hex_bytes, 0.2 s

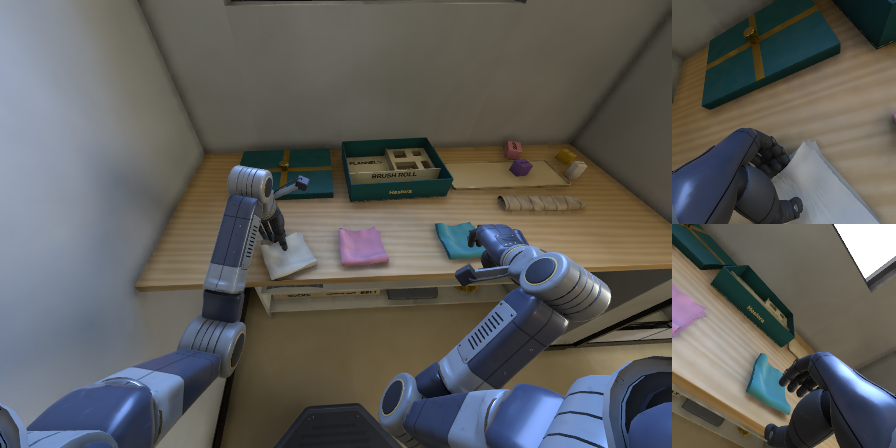R 316 466 323, 18 95 25, 1 -26 97, 50, tips 15 14 125, 21 79 125, 4 80 125, -13 79 122, -27 82 109. L -147 544 432, 20 94 -29, 32 -34 -88, 43, tips 15 -17 124, 21 -76 126, 4 -75 125, -13 -76 122, -28 -78 109. Base. Camera 1414, 0 74 67, 100 0 0

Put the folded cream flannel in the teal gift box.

8008008008008008007958008008008008008008008008008008008008008008008017EF7E380C8087F5893800800800800800800800800800800800800800800800800800800
